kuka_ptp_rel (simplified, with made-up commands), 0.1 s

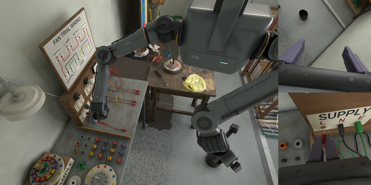R joints 56 59 -104 70 -51 -47 4, 397 -649 100, 6 -71 -71, -98 -16 8, 12. L joints 120 -5 -139 89 -75 41 123, 457 153 387, -22 48 -85, 67 71 22, 94. Torso joints 607. Camera 771 -65 1040, -59 -28 -76, -39 92 -4

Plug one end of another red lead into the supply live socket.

R: PTP_REL {A1 0.05, A2 0.05, A3 -0.12, A4 -0.58, A5 0.55, A6 0.44, A7 -0.67}
R: GRIP(0.0)
